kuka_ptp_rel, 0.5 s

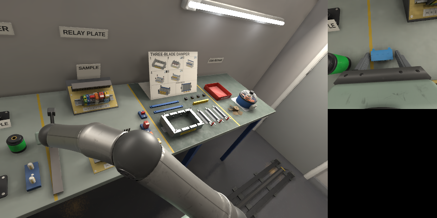R joints -50 51 -19 81 -31 22 69, 666 369 18, 64 -2 -77, -3 -100 0, 73. Torso joints 475. Camera 95 368 696, 54 -55 -64, -51 -82 26

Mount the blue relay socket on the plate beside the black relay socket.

PTP_REL {A1 0.39, A2 -0.90, A3 0.60, A4 -0.34, A5 0.20, A6 1.13, A7 -0.89}
GRIP(47.3)
